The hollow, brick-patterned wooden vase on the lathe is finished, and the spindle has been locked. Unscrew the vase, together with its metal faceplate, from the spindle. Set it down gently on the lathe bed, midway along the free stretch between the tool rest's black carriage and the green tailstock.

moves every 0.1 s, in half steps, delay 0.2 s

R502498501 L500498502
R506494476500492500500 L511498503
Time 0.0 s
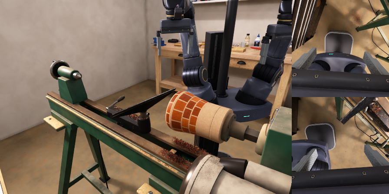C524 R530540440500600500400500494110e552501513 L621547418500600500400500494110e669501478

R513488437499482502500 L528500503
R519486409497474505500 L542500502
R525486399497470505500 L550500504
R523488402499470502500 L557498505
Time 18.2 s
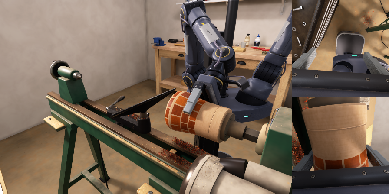C524 R533573364445555437463417459110e553503469 L669547421500600500400500494110e691502495

R486486510445502553500e585528427
R488484509440502556500e599552399
R490482511435502561500
R493482512433500562500
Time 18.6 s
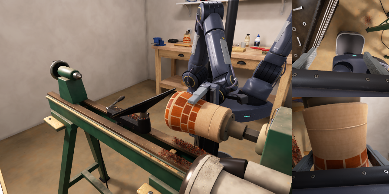C524 R532570364433501426499400500110e573507455 L669547421500600500400500494110e691502495

R495484514440500558510
R497486513450500549500
R497490511465500535500
R497494511482502521500
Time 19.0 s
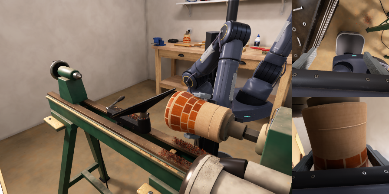C524 R532567365443448437533414539110e586528432 L669547420500600500400500494110e691502495

R494498510
hold
hold
hold
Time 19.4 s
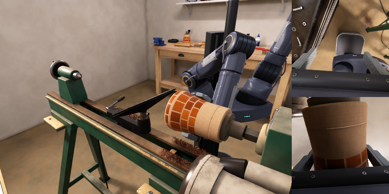C524 R532567365446440440539420545110e587533429 L669547421500600500400500494110e691502495

R496498509497500505500
hold
hold
hold
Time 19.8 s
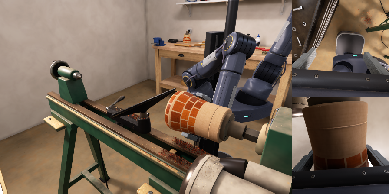C524 R532567365447440440540420545110e587533429 L669547421500600500400500494110e691502495

hold
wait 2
R506498499
R516498488500502500500
R517502484516500488500
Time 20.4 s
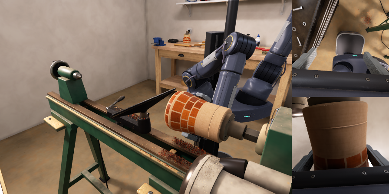C524 R532567365446440441540420545110e587533429 L669547421500600500400500494110e691502495

R516506482534498471500
R508510490553498454500
R503514495564500443500 L499498504
R502516500571500437500
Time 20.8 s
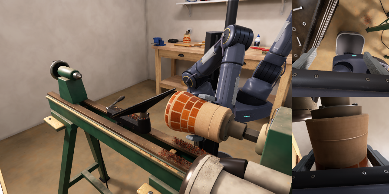C524 R535568361437465431523406526110e585521439 L669547420500600500400500494110e691502495

R504518501571500435500
R506518501564498443500
R506514501555496449500e424478552 L500500500
R507512504553498450500e414494527
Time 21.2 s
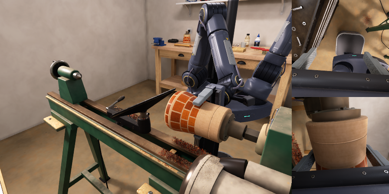C524 R535572361435530430480405478110e567504462 L669547421500600500400500494110e691502495

R504510507554500452500e414508503
R505510511557500449500e428518483
R506512515563500445500
R507512519569498438500
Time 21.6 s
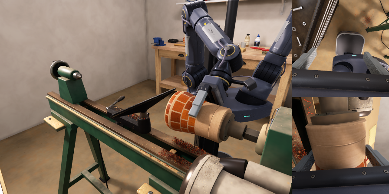C524 R536574362451569447453428449110e554504465 L669547421500600500400500494110e691502495

R507510521569498436500
R504506526567498436500
R502504526560498444460
R500502525554498452460
